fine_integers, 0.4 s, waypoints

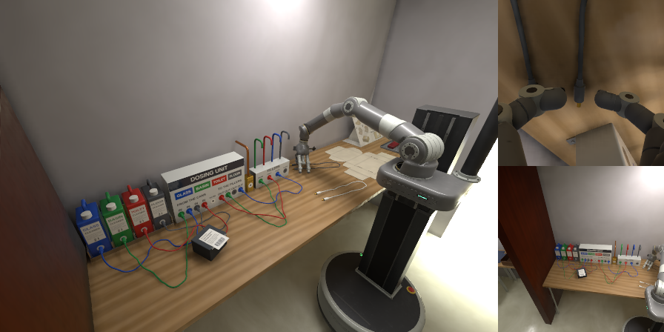R -20 -699 36, 11 -1 -99, 50 86 5, 31, tips 0 -28 158, 30 124 157, 0 26 160, -30 124 157. Base. Camera 1129 271 841, -51 -71 -48, -81 59 -1
-2021,-69934,3624,7941,29281,309,3118,0,-2848,15769,3034,12448,15674,0,2600,15985,-3034,12438,15703,0,0,0

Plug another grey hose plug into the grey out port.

-1978,-69755,737,7838,29418,346,2076,0,-2431,15780,3034,12442,15669,0,1865,15984,-3034,12419,15762,0,0,2
